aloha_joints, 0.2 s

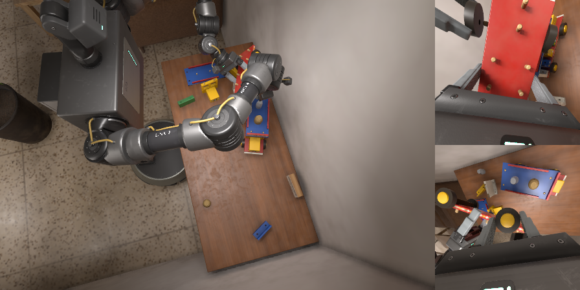R joints 109 4 -108 69 -67 32 -32, 595 -12 396, -5 26 -96, 22 -94 -27, 51. L joints 94 36 -120 126 -7 -52 -152, 560 85 326, 72 -48 -50, -51 12 -85, 100. Torso joints 882. Camera 402 -460 1310, 2 24 -97, 100 -7 0
[1.636, 0.624, -2.097, 2.194, -0.119, -0.902, -2.655, 0.90, 1.905, 0.078, -1.878, 1.213, -1.173, 0.563, -0.566, 0.46, 0.882]

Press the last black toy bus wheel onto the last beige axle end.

[1.635, 0.627, -2.097, 2.197, -0.116, -0.904, -2.659, 0.81, 1.890, 0.087, -1.867, 1.244, -1.166, 0.535, -0.545, 0.37, 0.882]
